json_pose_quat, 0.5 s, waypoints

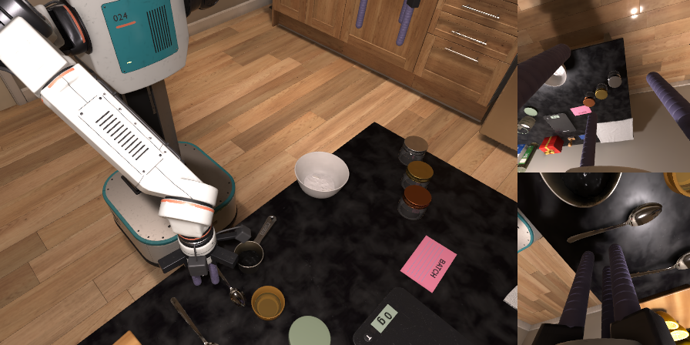R 706 -260 38, 3 -1 -100, 93 37 2, 26. L 632 384 341, 0 0 -100, 0 100 0, 116. Camera 1046 -423 759, -49 46 -74, 68 73 0
{"right": {"position": [0.706, -0.260, 0.038], "rotation": [0.014, 0.563, 0.826, 0.005], "gripper": 0.026}, "left": {"position": [0.632, 0.384, 0.341], "rotation": [0.001, 0.000, -1.000, 0.000], "gripper": 0.116}}

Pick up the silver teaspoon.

{"right": {"position": [0.734, -0.226, 0.032], "rotation": [0.016, 0.544, 0.839, 0.010]}, "left": {"position": [0.632, 0.384, 0.340], "rotation": [0.000, 0.000, -1.000, 0.000]}}
